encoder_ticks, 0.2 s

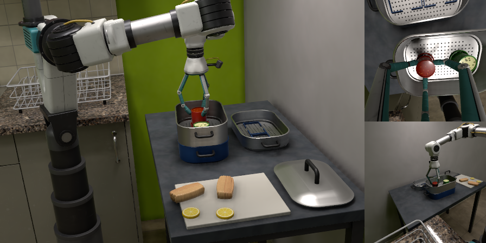R joints 103 30 -112 98 -82 73 34, 490 -50 956, 0 0 -100, -86 -50 0, 49, tips 0 -29 199, 27 16 199, -27 16 199. Torso joints 398. Base. Camera -255 -1407 1527, 41 83 -37, 88 -47 -7
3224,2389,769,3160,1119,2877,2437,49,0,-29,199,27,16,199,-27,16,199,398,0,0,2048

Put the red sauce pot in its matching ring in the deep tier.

3215,2387,766,3156,1112,2870,2437,34,0,-21,198,16,9,196,-15,9,196,398,0,0,2048
